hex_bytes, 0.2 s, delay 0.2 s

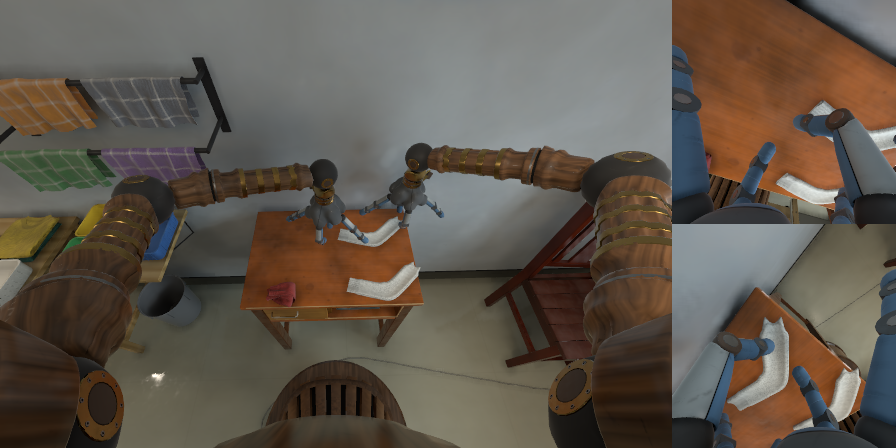R 239 792 598, 0 100 0, -4 0 -100, 44, tips 0 -32 178, 146 0 157, 0 32 179, -146 0 158. L -39 791 528, 0 100 -1, 32 1 95, 44, tips 0 32 179, 146 0 157, 0 -32 179, -144 0 160. Base. Head 0 54. Camera 862, -1 81 58, 100 1 0

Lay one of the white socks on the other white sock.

77B7D98858147F27D4C6280080080080080080080080080080080080070E8F187D8007EF797C64800800800800800800800800800800800800800800800800800
